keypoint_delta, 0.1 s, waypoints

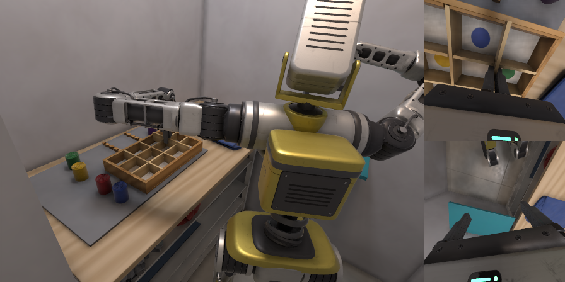R 412 280 753, 0 100 0, -100 0 10, 110. L -164 520 860, 1 100 0, 52 -1 85, 5. Base. Camera 582, 4 51 86, 100 -7 0

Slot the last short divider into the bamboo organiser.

R500500500 L500513500505500507496500492 B500500500
